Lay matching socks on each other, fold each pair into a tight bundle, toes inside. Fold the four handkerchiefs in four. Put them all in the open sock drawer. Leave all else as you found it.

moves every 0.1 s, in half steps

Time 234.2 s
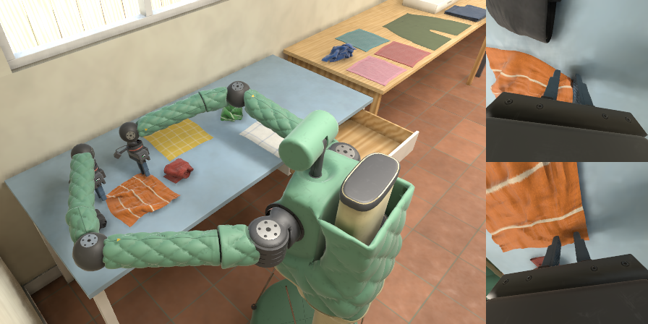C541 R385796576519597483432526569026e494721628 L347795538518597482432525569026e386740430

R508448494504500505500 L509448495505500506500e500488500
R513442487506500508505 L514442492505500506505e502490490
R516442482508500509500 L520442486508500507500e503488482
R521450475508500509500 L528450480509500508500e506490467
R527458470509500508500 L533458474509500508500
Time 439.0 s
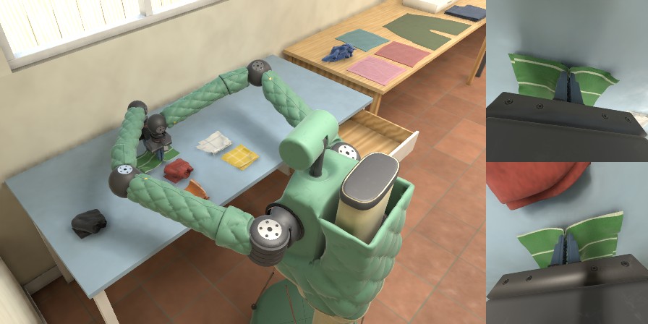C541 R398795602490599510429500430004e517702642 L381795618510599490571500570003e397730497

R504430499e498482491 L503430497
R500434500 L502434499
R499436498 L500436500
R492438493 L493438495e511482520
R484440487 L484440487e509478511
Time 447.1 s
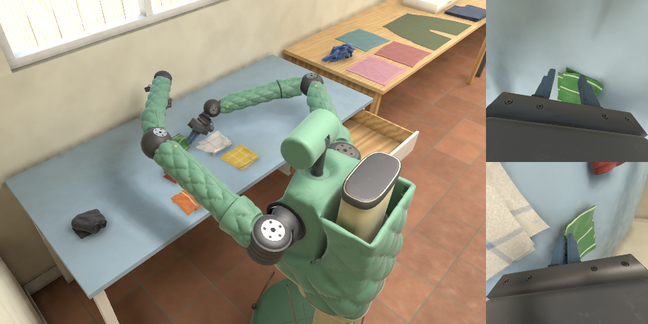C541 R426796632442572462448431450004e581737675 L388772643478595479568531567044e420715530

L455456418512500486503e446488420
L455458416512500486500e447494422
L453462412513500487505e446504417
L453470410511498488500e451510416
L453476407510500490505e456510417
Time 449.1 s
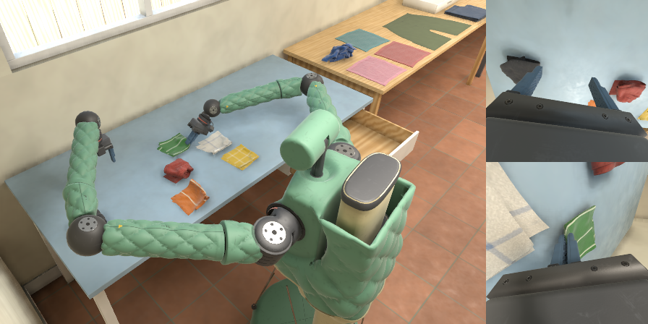C541 R426796631442572462448431449004e581738675 L353758544500600500571500570090e390715425

L476506396500500500506e509522428
L476508396e510524433
L478512400500500500506e513524433
L479516401e516522433
L479520401500500500503
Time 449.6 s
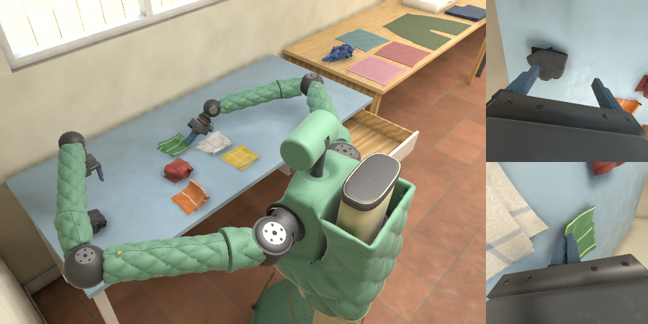C541 R426796631442572462448431449004e581738675 L346762518500600500571500570105e395720403

L485518417
L491514441
L496504473
hold
hold
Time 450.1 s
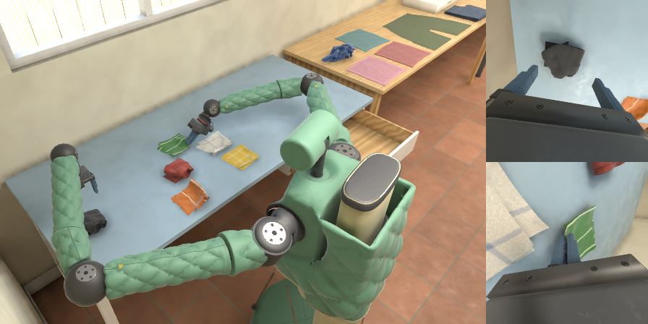C541 R426796631442572462448431449004e581738675 L344765507500600500571500570105e398725393

hold
hold
L504496499
hold
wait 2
R502490499498502494500
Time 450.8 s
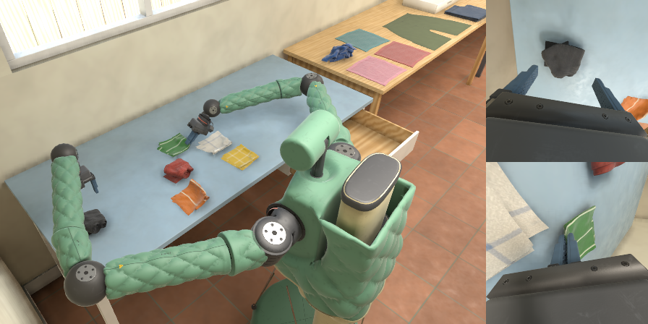C541 R426796631442572462448431449004e581738675 L344765507500600500571500570105e398724393

R499478498497506487500
R487456497496510475500 L503496500
R480442498493514469500e436448485
R478442495493516469500e431446481
R479450496495518468500e431450478
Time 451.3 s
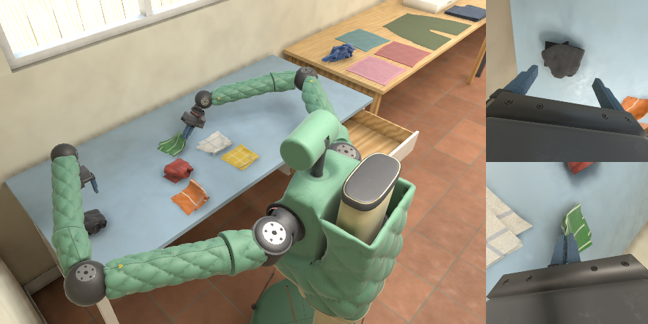C541 R422788631452580463433440457004e572727673 L344765507500600500571500570105e398724393

R478450498494518467500e426454475
R475446497492518468500
R476442499493520469500
R477442500495520468500
R484444503493520472500
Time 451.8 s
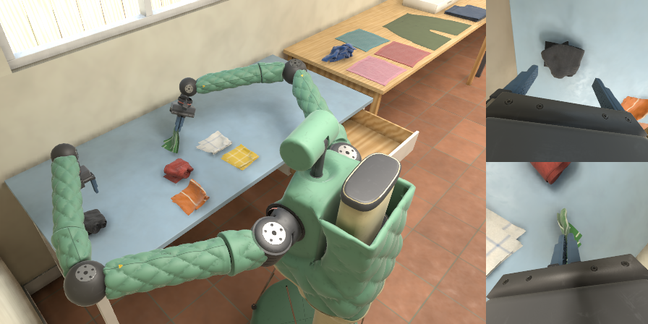C541 R415774630472589464411462475004e557715667 L344765507500600500571500570105e398724393

R488444504490522475500
R492446509488526479500e460476479
R491444508486530480500
R493444508486530483500
R495448507486530483500
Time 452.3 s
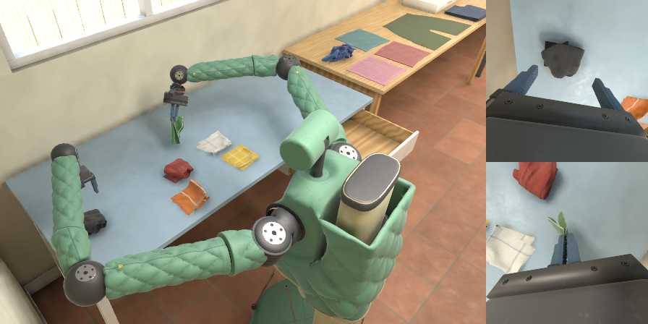C541 R412761632481590460403478497004e550707662 L344765507500600500571500570105e398724393

R495448507486530483500
R495454504486530483500
R500460503486530486500
R505464503488532489500e494488492
R515470506491534495500e513486500
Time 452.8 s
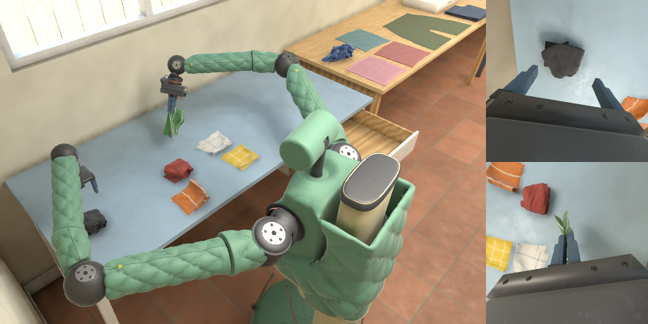C541 R411749633481587454404494528004e549702660 L344765507500600500571500570105e398724393

R525472508492536499500e535488508
R538474515493536503500e551492515
R547478516494534502500
R536484512496522501500
hold
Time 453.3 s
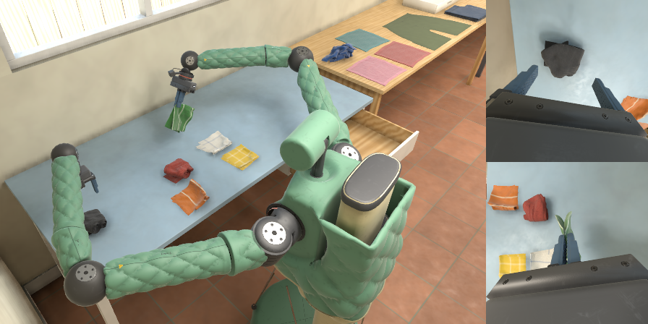C541 R418744636468584456416496554004e564698663 L344765507500600500571500570105e398724393

hold
hold
hold
hold
R532488511498514501500
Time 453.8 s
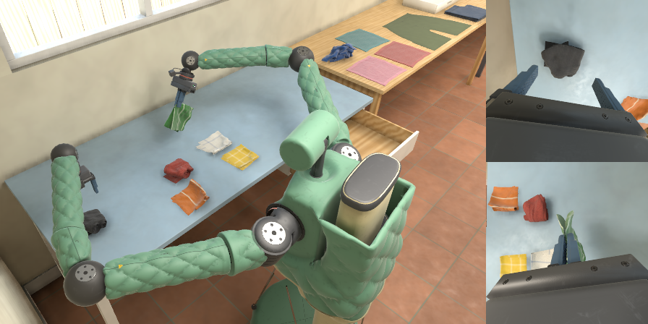C541 R419744636468584456417497555004e564698663 L344765507500600500571500570105e398724393

R560484521496530501500
R581478530494538502500
R584482528494538502500e593494510
R580488526494536502500e589494505
R577490525493536501500e585498503
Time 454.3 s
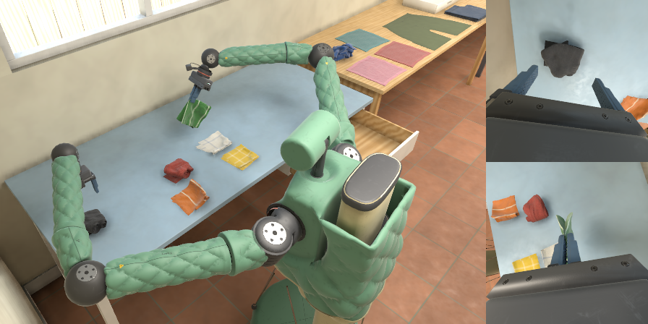C541 R436741642454581464436498577004e589695666 L344765507500600500571500570105e398725393

R578494527494538499500e584500502
R575496527497536500500e580498497
R578496527498536501500e580498494
R584496528500536500500
R588496527502536499500e584520496
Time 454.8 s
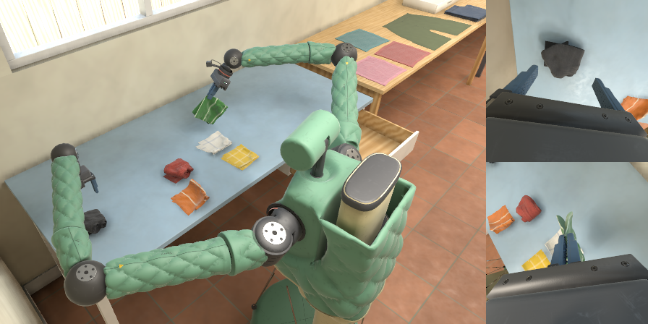C541 R454740648445580477462501593004e615695664 L344765507500600500571500570105e398724393

R590498525502536499500e582540500
R592498528500538500500e584546499
R591498527500538500500e577556500
R591496527500538500500
R587498525500538500500
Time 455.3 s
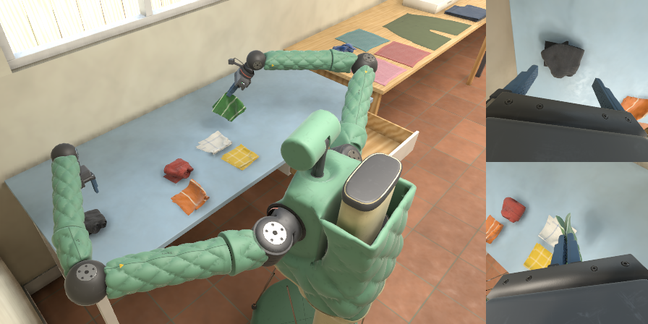C541 R480740655440580499498500600004e639708663 L344765507500600500571500570105e398725393

R578496524500536500500
R576498521500536497500
R580498523500536497500e546554494
R587500525502534499500e551560490
R592502528500534500500
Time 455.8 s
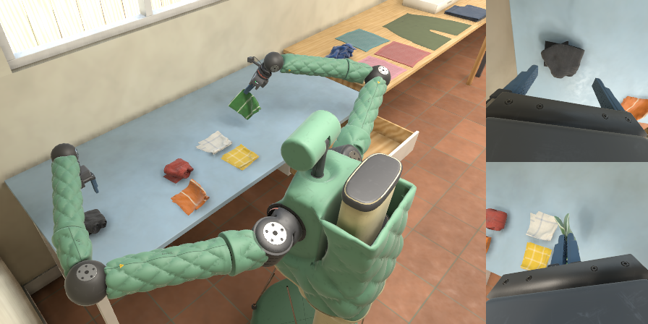C541 R500740662443580518530500595004e655722660 L344765507500600500571500570105e397725393

R591500527500534500500
R587504525500536500500
R577506523502536499500
R558506518502530499500
R538504513499522498500
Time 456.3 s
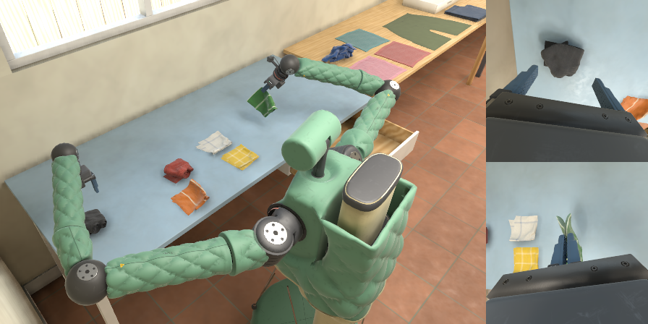C541 R519741668450580533555500584004e667737655 L344765507500600500571500570105e397725393

R519502505499512498500
hold
hold
hold
R503496497
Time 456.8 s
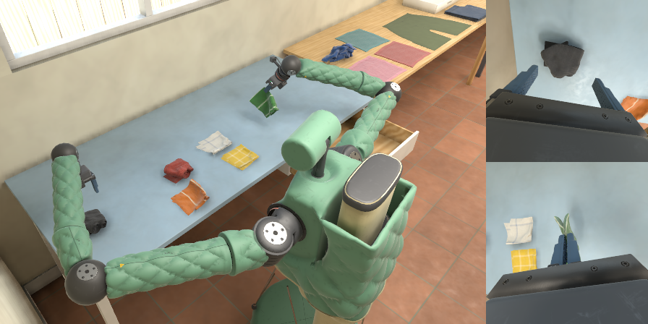C541 R523742669453580536561500579004e668738655 L344765508500600500571500570105e397725393

hold
hold
hold
hold
hold
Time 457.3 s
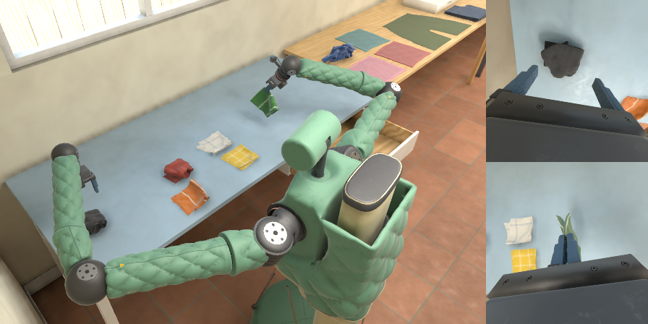C541 R523742669453580536561500579004e668738655 L344765508500600500571500570105e397725393

hold
hold
hold
hold
hold
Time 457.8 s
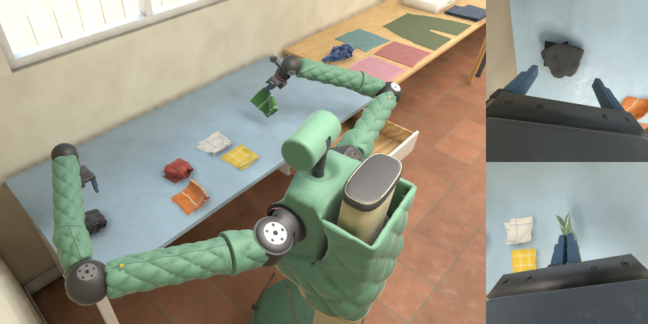C541 R523742669453580536561500579004e668738655 L344765507500600500571500570105e397725393

hold
hold
hold
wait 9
B496500496
B485500485
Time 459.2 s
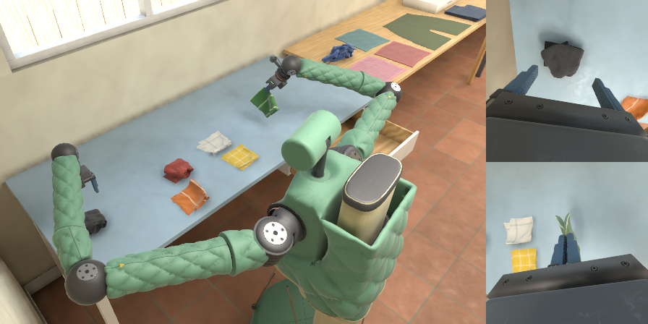C541 R524742669453580537561500579004e669738654 L344765508500600500571500570105e398725393

B471501471
R509492495501502502500 B457502458
B447502449
B439503441
B437503439
